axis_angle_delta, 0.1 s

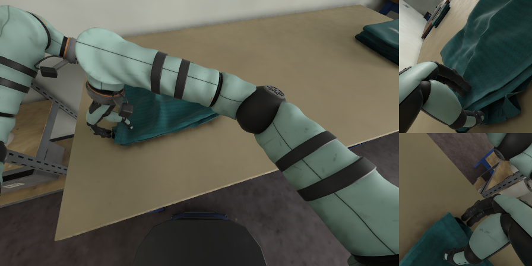R 445 227 39, 3 -11 -99, -27 95 -12, 50, tips 13 8 104, 18 71 105, 3 71 105. L 636 278 41, 7 -9 -99, -27 96 -11, 36, tips 13 -15 104, 18 -63 105, 4 -64 105. Base. Head 0 40. Camera 258 2 360, 49 0 -87, 0 -100 0

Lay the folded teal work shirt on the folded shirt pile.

right position: 0.0 0.0 -0.8; rotation: 0.57 -0.55 0.61 0.1; gripper: 5.0; thumb: 0.0 0.0 0.0; index: 0.0 0.0 0.0; middle: 0.0 0.0 0.0
left position: 0.0 -0.1 -0.9; rotation: -1.00 0.01 0.04 0.4; gripper: 3.6; thumb: 0.0 0.0 0.0; index: 0.0 0.0 0.0; middle: 0.0 0.0 0.0
